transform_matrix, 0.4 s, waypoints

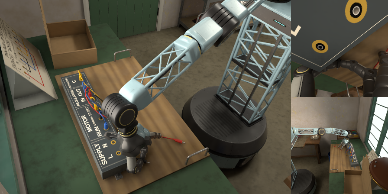R 908 262 14, -25 17 -95, -77 -63 9, 6, tips 0 -19 157, 30 115 165, 0 11 159, -30 113 167. Camera 1213 660 847, -42 -57 -71, -84 53 7
matrix: 0.588 -0.770 -0.247 0.908 -0.757 -0.632 0.167 0.262 -0.285 0.089 -0.954 0.014; gripper: 0.006; thumb: 0.000 -0.019 0.157; index: 0.030 0.115 0.165; middle: 0.000 0.011 0.159; ring: -0.030 0.113 0.167

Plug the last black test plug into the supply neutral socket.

matrix: 0.586 -0.770 -0.251 0.907 -0.758 -0.631 0.167 0.262 -0.287 0.092 -0.954 0.011; gripper: 0.000; thumb: 0.000 -0.014 0.155; index: 0.030 0.106 0.170; middle: 0.000 0.004 0.156; ring: -0.030 0.103 0.173
